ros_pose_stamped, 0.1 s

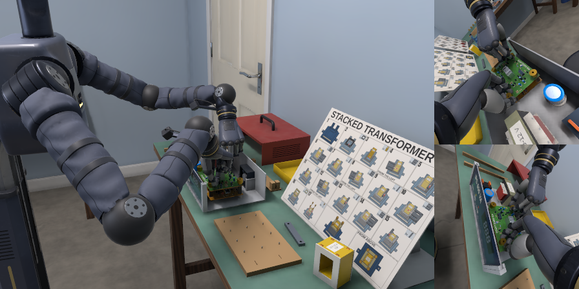R 463 -104 888, 1 1 -100, 59 81 1, 0, tips 7 41 122, 25 57 126, 6 49 122, -10 43 56, -22 42 51. L 535 16 888, 0 0 -100, 10 100 0, 3, tips 24 -37 124, 25 -59 126, 5 -52 123, -10 -43 56, -22 -42 51. Base. Camera 244 -1076 1397, 22 90 -37, 97 -24 -2
right_pose: {position: {x: 0.4633, y: -0.1037, z: 0.8882}, orientation: {x: 0.312, y: 0.950, z: 0.004, w: 0.003}}
right_gripper: {position: 0.0000}
right_thumb: {thumb_x: 0.0072, thumb_y: 0.0405, thumb_z: 0.1215}
right_index: {index_x: 0.0247, index_y: 0.0570, index_z: 0.1257}
right_middle: {middle_x: 0.0060, middle_y: 0.0486, middle_z: 0.1215}
right_ring: {ring_x: -0.0098, ring_y: 0.0429, ring_z: 0.0560}
right_little: {little_x: -0.0217, little_y: 0.0417, little_z: 0.0511}
left_pose: {position: {x: 0.5350, y: 0.0164, z: 0.8879}, orientation: {x: 0.050, y: 0.999, z: -0.001, w: 0.001}}
left_gripper: {position: 0.0034}
left_thumb: {thumb_x: 0.0235, thumb_y: -0.0373, thumb_z: 0.1238}
left_index: {index_x: 0.0254, index_y: -0.0594, index_z: 0.1258}
left_middle: {middle_x: 0.0054, middle_y: -0.0520, middle_z: 0.1233}
left_ring: {ring_x: -0.0101, ring_y: -0.0431, ring_z: 0.0557}
left_little: {little_x: -0.0220, little_y: -0.0419, little_z: 0.0505}
base: {forward: 0.0000, left: 0.0000, turn_left: 0.000}

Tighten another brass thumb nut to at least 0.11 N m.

right_pose: {position: {x: 0.4594, y: -0.1019, z: 0.8900}, orientation: {x: 0.312, y: 0.950, z: -0.001, w: 0.000}}
right_thumb: {thumb_x: 0.0162, thumb_y: 0.0545, thumb_z: 0.1175}
right_index: {index_x: 0.0217, index_y: 0.0440, index_z: 0.1217}
right_middle: {middle_x: 0.0058, middle_y: 0.0466, middle_z: 0.1204}
right_ring: {ring_x: -0.0100, ring_y: 0.0431, ring_z: 0.0558}
right_little: {little_x: -0.0214, little_y: 0.0420, little_z: 0.0511}
left_pose: {position: {x: 0.5323, y: 0.0151, z: 0.8895}, orientation: {x: 0.052, y: 0.999, z: 0.000, w: 0.001}}
left_gripper: {position: 0.0000}
left_thumb: {thumb_x: 0.0165, thumb_y: -0.0483, thumb_z: 0.1198}
left_index: {index_x: 0.0224, index_y: -0.0504, index_z: 0.1228}
left_middle: {middle_x: 0.0064, middle_y: -0.0519, middle_z: 0.1230}
left_ring: {ring_x: -0.0102, ring_y: -0.0433, ring_z: 0.0556}
left_little: {little_x: -0.0216, little_y: -0.0419, little_z: 0.0504}
base: {forward: -0.0001, left: 0.0000, turn_left: 0.000}
